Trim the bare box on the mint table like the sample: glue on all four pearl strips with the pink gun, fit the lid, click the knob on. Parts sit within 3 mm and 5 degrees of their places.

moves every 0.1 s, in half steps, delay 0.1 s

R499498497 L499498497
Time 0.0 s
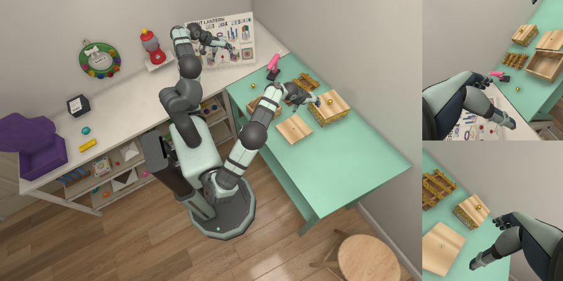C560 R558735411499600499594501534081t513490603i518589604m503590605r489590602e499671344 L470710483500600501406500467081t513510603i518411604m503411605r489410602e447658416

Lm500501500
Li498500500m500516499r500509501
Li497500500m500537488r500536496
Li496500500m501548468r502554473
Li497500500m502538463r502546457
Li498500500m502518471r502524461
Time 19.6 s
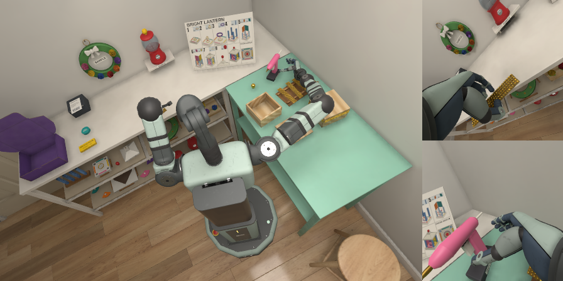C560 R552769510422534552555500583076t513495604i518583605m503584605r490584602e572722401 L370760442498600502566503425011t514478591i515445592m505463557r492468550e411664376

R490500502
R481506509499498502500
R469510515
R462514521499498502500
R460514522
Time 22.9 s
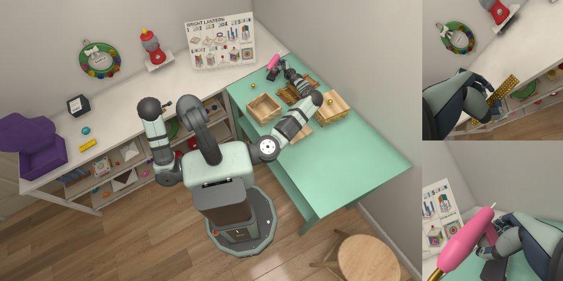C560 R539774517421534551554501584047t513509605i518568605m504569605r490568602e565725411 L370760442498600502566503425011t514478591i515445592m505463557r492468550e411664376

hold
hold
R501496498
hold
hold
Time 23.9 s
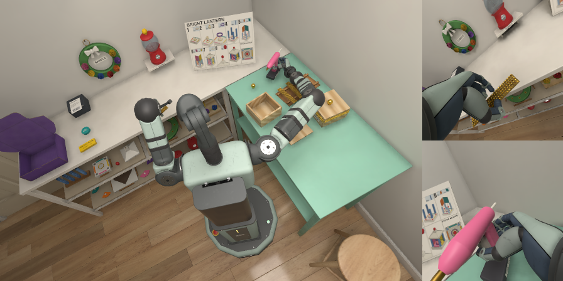C560 R539770517421534551554501584047t512509604i518568605m503569605r489569602e565723410 L374759444509599512570502429011t514478591i515445592m505463557r492468550e409663374

R417440461501504498500 L549474522533480445500
R397454452500506500500t503507500 L552476525529480440500
R386466447500506500500 L552478525522482435500
R383468448502504501500e489476504 L552478525516484435500
R386470447502504501500 L550478525508484433500
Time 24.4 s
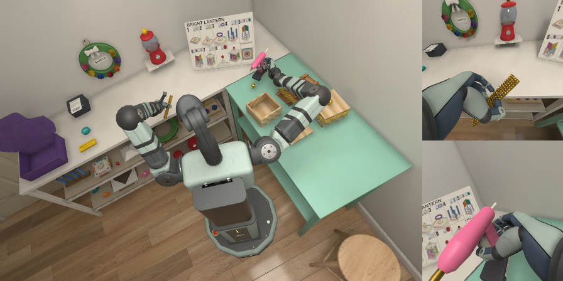C560 R515757506423534554558500582047t513509605i518568605m503569605r489569602e568711404 L390752452551576540578479441011t514478591i515445592m505463557r492468550e394661367

R385470445500506500500 L552478525501484433500
R384470446500506500500 L550478525494486434500
R384470446500504500500 L550478525488488433500
R386470447501504498500 L550480525483488435500
R387470448501506498500 L552480525476488437500
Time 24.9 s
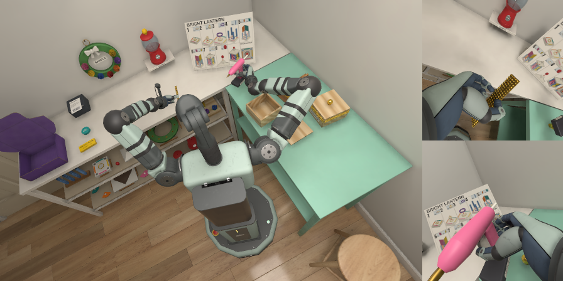C560 R485750493426534558562500579047t513509605i518568605m503569605r489569602e558702410 L404745459580537547558434453011t514478591i515445592m505463557r492468550e379666368

R395474451 L552480525469490441500
R407480454502504501500 L552478525464492443500
R423486462 L553478523458492446500
R437490465 L551478523456492452500
R456494472 L542480519462494463500
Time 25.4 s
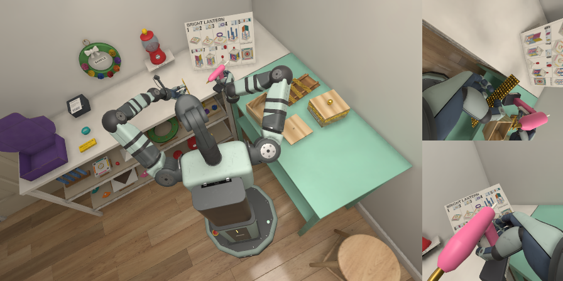C560 R460745482428534561564499577047t513509605i518568605m503569605r489568602e533694421 L419739466587507548517403484011t514478591i515445592m505463557r492468550e370675376

R472498479 L530486511471496476500
R488496488t500507500 L518492504485498489500
R498496495
hold
hold
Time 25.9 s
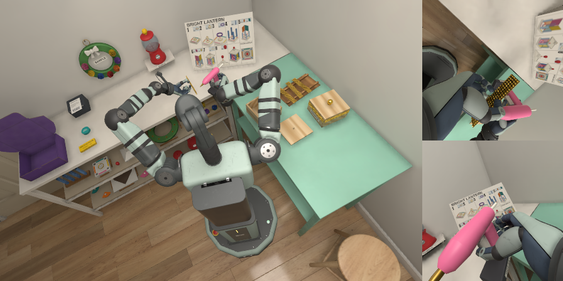C560 R454745478428534561565499576047t512509605i518568605m503569605r489568602e522693423 L424737469587503549503400502011t514478591i515445592m505463557r492468550e368680381

hold
hold
R502500496
R503500497 L503498497
hold
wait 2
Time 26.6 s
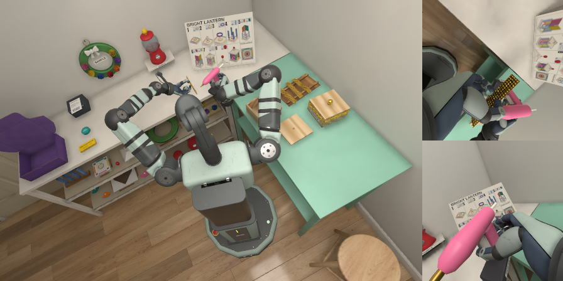C560 R455746479429534561565499576047t512509605i518568605m503569605r489569602e522693423 L424737469587503549503400501011t514478591i515445592m505463557r492468550e368680381

R483496479
R468494464t502507499i500497500e435478493
R472496470e443478490
Re476490494
R502498496
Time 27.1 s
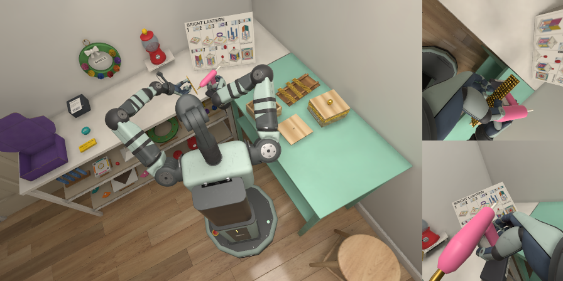C560 R450745474428534561565499576047t512509604i517568605m503569605r489569602e513690421 L424737469587503549503400501011t514478591i515445592m505463557r492468550e368680381

hold
hold
hold
R501498494t502514499i500493500m500496500r500497499
R501498494t503523496i500487499m500493499r500496499e493492495
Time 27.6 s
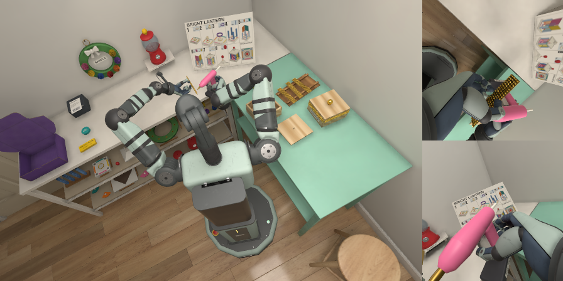C560 R450745474429534561565499576047t513509604i517568605m503569605r489569602e512689421 L424737469587503549503400501011t514478591i515445592m505463557r492468550e368680381

R498498499t503528494i500485498m500492498r500495499e491488491
R495498507t503528493i500484497m500490498e492490494
R492496518t503526493i499483497m500489498r500495500
R487496529i499482497m500489498r500495500
R484498537r501495499
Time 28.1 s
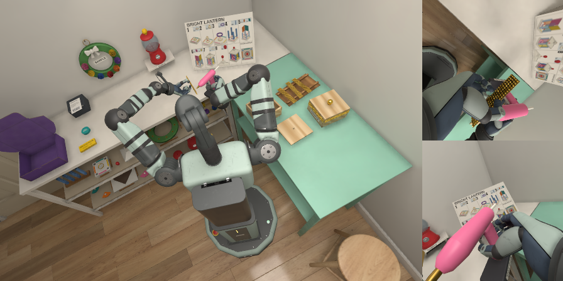C560 R449745476429534561565499576036t513516604i517565605m503565605r489565602e511687420 L424736469587503549503400501011t514478591i515445592m505463557r492468550e368680381

R480498539t502525493m501491498r501495499
R481498538
R481498538
R482496536
R483496534
